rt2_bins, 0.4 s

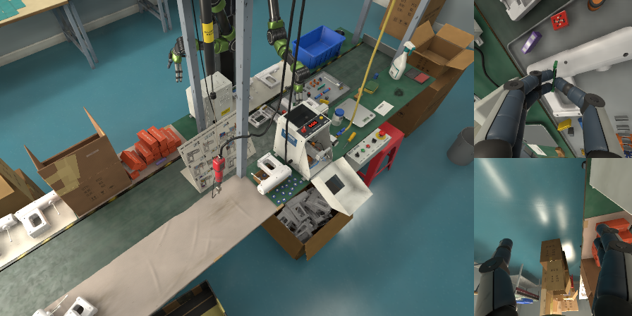R -4 -461 994, -4 -31 -95, 99 -14 0, 126, tips 0 -75 146, 12 74 147, -12 74 147. L 558 79 827, 25 -8 -97, -83 50 -26, 0, tips 0 10 145, 12 -7 146, -12 -7 147. Base. Camera 1433 -1155 2251, -45 37 -81, 64 77 0

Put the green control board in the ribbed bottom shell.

0 128 128 128 128 128 128 0 128 128 128 128 128 128 128 128 128 104 69 125 122 150 199 255 128 128 128 128 128 128 128 128 128 128 128 128
